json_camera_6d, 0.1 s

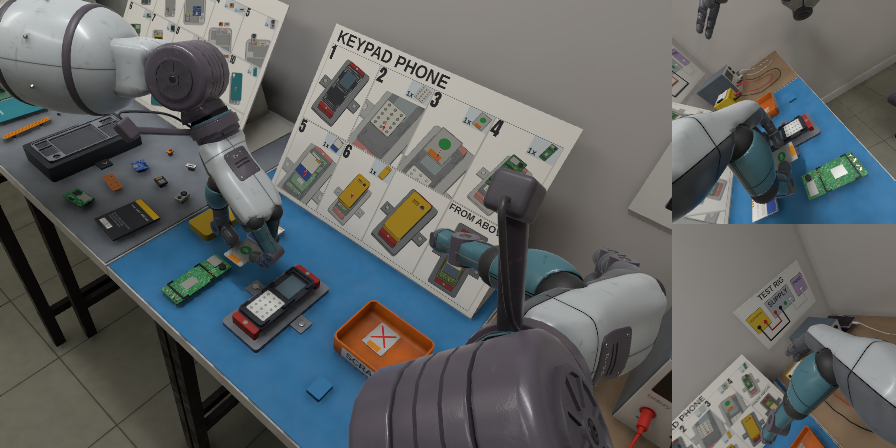R 163 28 423, -6 -28 96, 98 17 11, 119, tips 21 -14 152, 30 130 154, 6 130 155. L -129 40 718, -9 73 68, -78 -48 41, 15, tips 25 -34 134, 26 -82 136, 9 -56 79. Camera 586, 9 -73 -68
{"right": {"position": [0.163, 0.028, 0.423], "rotation": [0.190, -0.946, -0.264, 0.980, 0.166, 0.111], "gripper": 0.119, "thumb": [0.021, -0.014, 0.152], "index": [0.030, 0.130, 0.154], "middle": [0.006, 0.130, 0.155]}, "left": {"position": [-0.129, 0.040, 0.718], "rotation": [-0.624, 0.487, -0.612, -0.776, -0.480, 0.409], "gripper": 0.015, "thumb": [0.025, -0.034, 0.134], "index": [0.026, -0.082, 0.136], "middle": [0.009, -0.056, 0.079]}}

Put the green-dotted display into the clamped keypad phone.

{"right": {"position": [0.163, 0.028, 0.422], "rotation": [0.191, -0.945, -0.264, 0.980, 0.166, 0.113], "gripper": 0.119, "thumb": [0.021, -0.014, 0.152], "index": [0.030, 0.130, 0.154], "middle": [0.006, 0.130, 0.155]}, "left": {"position": [-0.086, 0.058, 0.708], "rotation": [-0.633, 0.483, -0.604, -0.769, -0.484, 0.419], "gripper": 0.000, "thumb": [0.026, -0.049, 0.127], "index": [0.028, -0.068, 0.129], "middle": [0.009, -0.055, 0.079]}}
